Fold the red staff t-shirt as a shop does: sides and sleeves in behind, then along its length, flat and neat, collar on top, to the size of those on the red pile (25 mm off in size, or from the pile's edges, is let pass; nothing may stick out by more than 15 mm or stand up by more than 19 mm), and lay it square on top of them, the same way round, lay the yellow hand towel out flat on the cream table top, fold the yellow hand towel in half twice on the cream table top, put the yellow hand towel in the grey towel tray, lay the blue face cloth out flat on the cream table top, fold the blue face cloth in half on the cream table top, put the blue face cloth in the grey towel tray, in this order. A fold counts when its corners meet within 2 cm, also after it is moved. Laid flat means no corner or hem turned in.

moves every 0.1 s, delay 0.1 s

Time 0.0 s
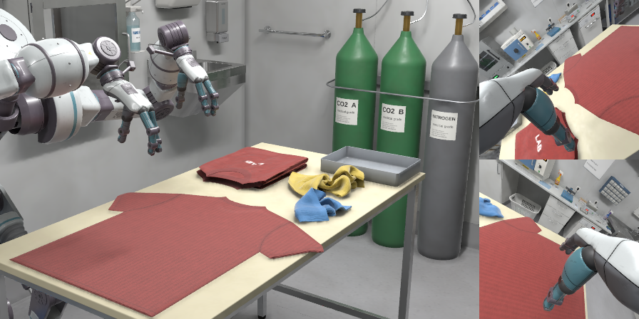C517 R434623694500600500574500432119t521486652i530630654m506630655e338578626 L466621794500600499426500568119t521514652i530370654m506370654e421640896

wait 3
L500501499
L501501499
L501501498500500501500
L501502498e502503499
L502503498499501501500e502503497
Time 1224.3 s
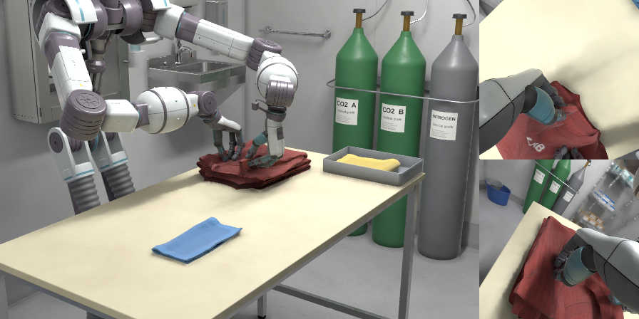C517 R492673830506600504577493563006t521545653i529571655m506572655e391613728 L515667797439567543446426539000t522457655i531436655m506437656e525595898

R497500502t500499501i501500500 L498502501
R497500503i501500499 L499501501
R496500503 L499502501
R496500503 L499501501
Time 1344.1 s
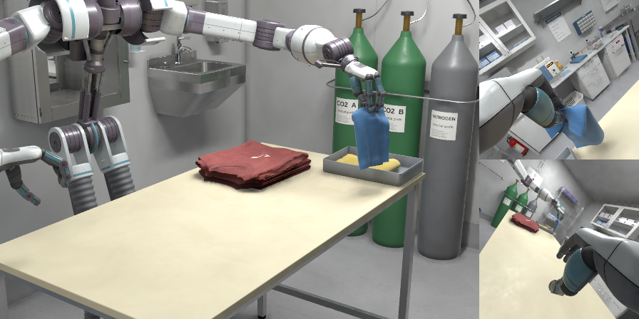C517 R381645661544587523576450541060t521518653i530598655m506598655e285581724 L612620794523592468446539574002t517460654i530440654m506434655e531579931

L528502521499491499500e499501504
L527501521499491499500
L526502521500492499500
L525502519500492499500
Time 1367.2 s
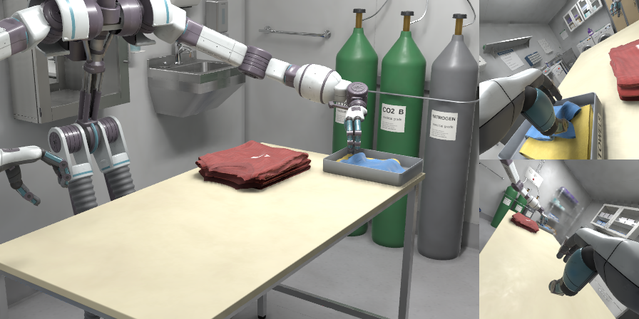C517 R381645661544587523576450541060t521518653i530598655m506598655e285581724 L605668844495590456509544589050t521477653i530407654m506407654e518608941

L505496493503500499500
L504498494
L503499496
L502500498
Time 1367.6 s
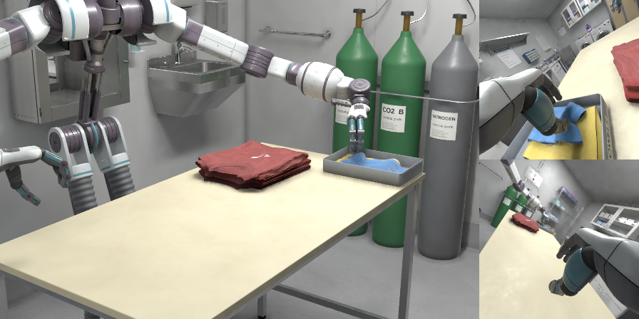C517 R381645661544587523576450541060t521518653i530598655m506598655e285581724 L607667841496591460509541591050t521477653i530407654m506407654e520606938

hold
hold
hold
L499500501
L498499503e500496505
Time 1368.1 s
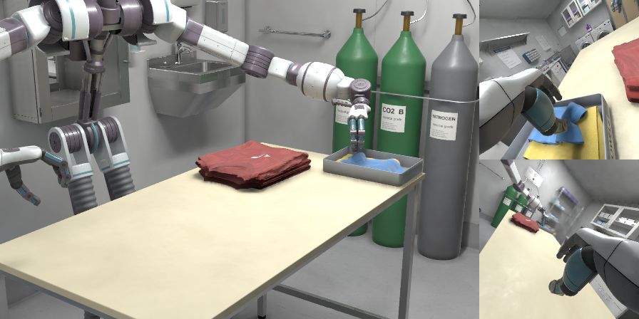C517 R381645661544587523576450541060t521518653i530598655m506598655e285581724 L607667841496591459509541591050t521477653i530407654m506407654e520606937

L497499504499500501500e500496507
L497498505e499498507
L496500505
L497497504499500500500
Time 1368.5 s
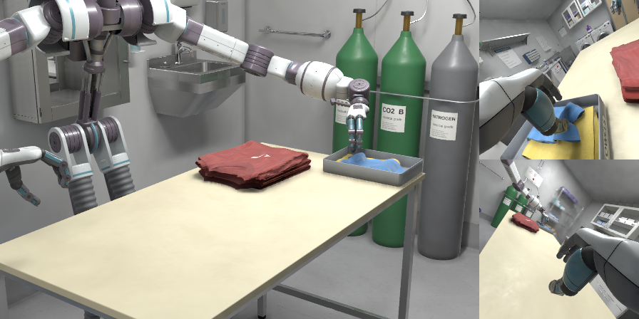C517 R381645661544587523576450541060t521518653i530598655m506598655e285581724 L606666843495591459509541591050t521477653i530407654m506407654e520606940

L496500504499500500500
L496501505499500500500
L496501505
L497501504499500500500
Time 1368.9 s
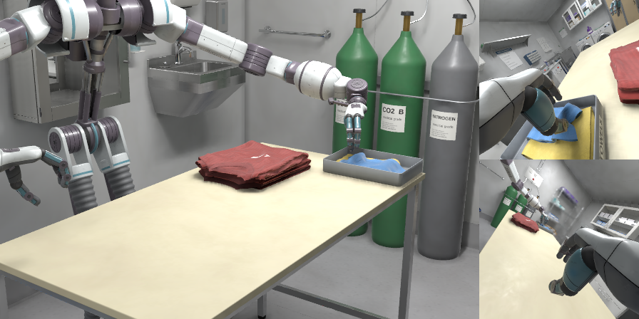C517 R381645661544587523576450541060t521518653i530598655m506598655e285581724 L604666845496591458509543590050t521477653i530407654m506407654e518605943

L497501504
L496501504
L496501504499500500500
L496502504
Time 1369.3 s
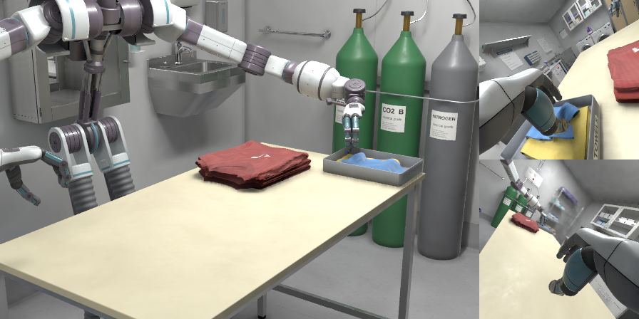C517 R381645661544587523576450541060t521518653i530598655m506598655e285581724 L603666846496590457509543590050t521477653i530407654m506407654e517606946

L496503504
L497504504499500501500
L497503504
L497503503
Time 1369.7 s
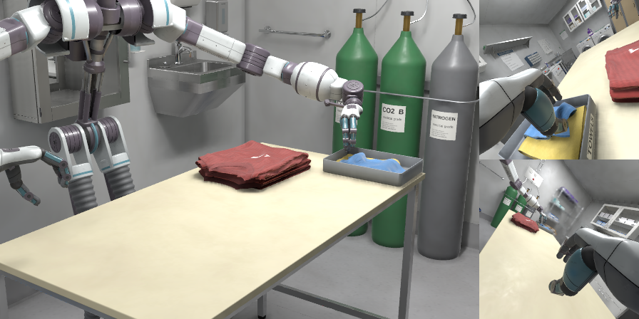C517 R381645661544587523576450541060t521518653i530598655m506598655e285581724 L601668848495589456508545589050t521477653i530407654m506407654e516606948

L497502503
L497504503499500500500
L498505503
L498506502499500500500
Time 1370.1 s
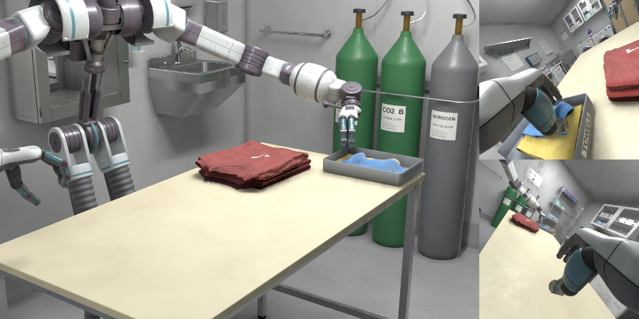C517 R381645661544587523576450541060t521518653i530598655m506598655e285581724 L600669849495589455508546589050t521477653i530407654m506407654e515607949

L498505502499500500500
L499506502498500500500
L500506501
L501506500499500500500
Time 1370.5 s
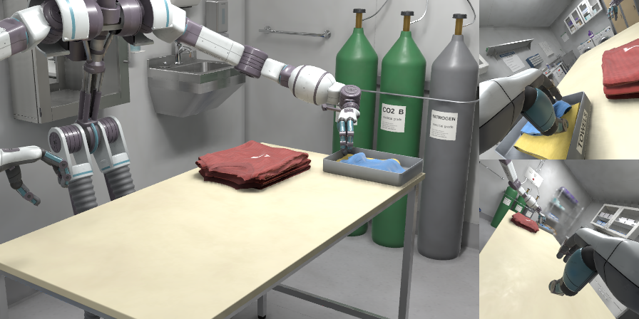C517 R381645661544587523576450541060t521518653i530598655m506598655e285581724 L599672850495588453508547588050t521477653i530407654m506407654e514609950

L503503498499500500500
L504501497
L504501496
L504501497
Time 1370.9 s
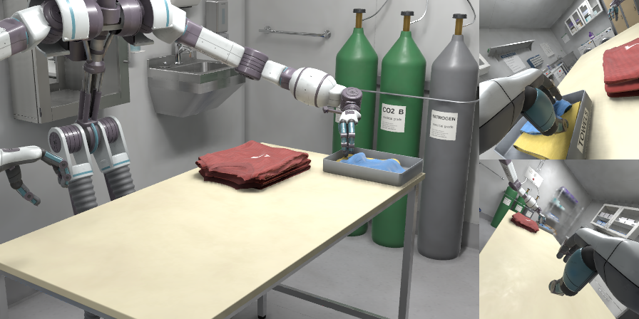C517 R381645661544587523576450541060t521518653i530598655m506598655e285581724 L601673849495587452508548587050t521477653i530407654m506407654e514610947

L505500497
L505499496
L505500496
L504501496
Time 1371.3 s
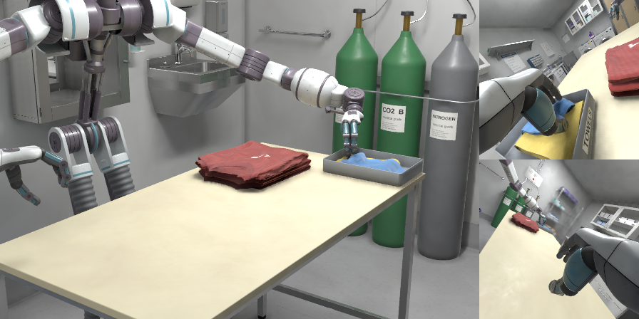C517 R381645661544587523576450541060t521518653i530598655m506598655e285581724 L603673848495587452508548587050t521477653i530407654m506407654e515611944

L504500496
L504500496
L505499497
L505500497
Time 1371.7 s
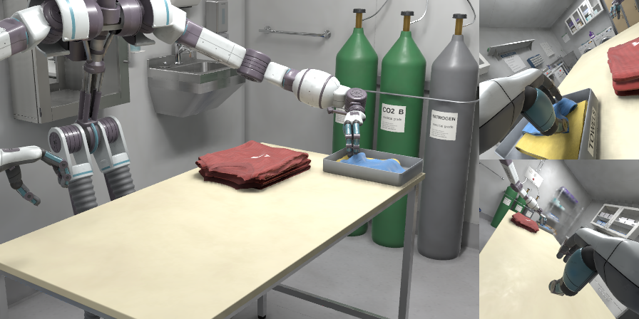C517 R381645661544587523576450541060t521518653i530598655m506598655e285581724 L605673846495588452508548587050t521477653i530407654m506407654e517611940

L505500497
L504500496
L505499497e504496493
L503499498
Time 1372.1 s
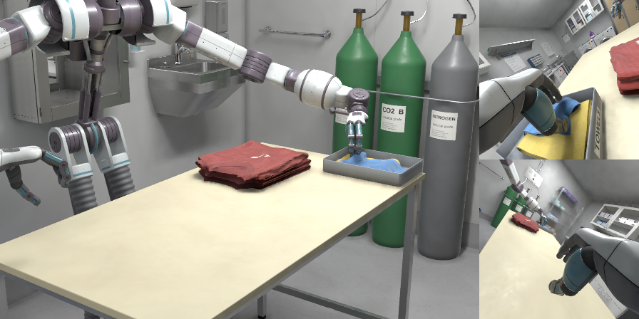C517 R381645661544587523576450541060t521518653i530598655m506598655e285581724 L607673844495588452508548587050t521477653i530407654m506407654e518611937

hold
L500501500
hold
hold
L500498500
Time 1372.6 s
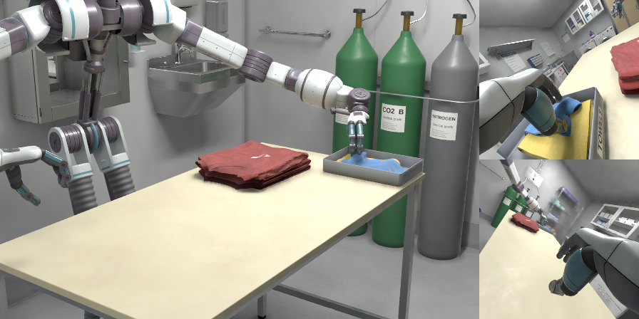C517 R381645661544587523576450541060t521518653i530598655m506598655e285581724 L607673844495588452508548587050t521477653i530407654m506407654e518610936

L501496501500498500500
L501494501500497500500
L501494501
L501495501500499500500
